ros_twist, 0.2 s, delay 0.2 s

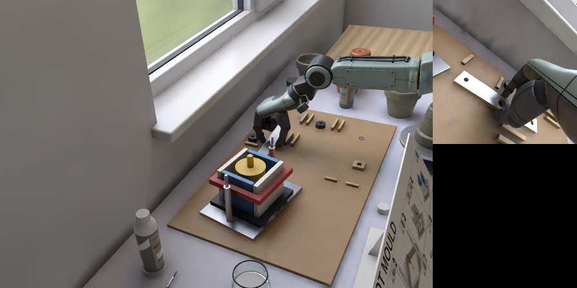R 659 -3 779, 3 0 -100, 100 -7 3, 16, tips 19 32 149, 20 81 150, 8 52 89, -13 48 80. Camera 320 1020 1478, 38 -75 -55, -91 -41 -7

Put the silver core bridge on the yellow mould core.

twist: {linear: {x: -0.002, y: 0.000, z: -0.003}, angular: {x: 0.00, y: 0.00, z: 0.00}}
gripper: {position: 0.000}
thumb: {thumb_x: 0.006, thumb_y: 0.060, thumb_z: -0.016}
index: {index_x: 0.011, index_y: -0.058, index_z: -0.016}
middle: {middle_x: 0.000, middle_y: 0.000, middle_z: -0.016}
ring: {ring_x: 0.000, ring_y: 0.000, ring_z: -0.019}
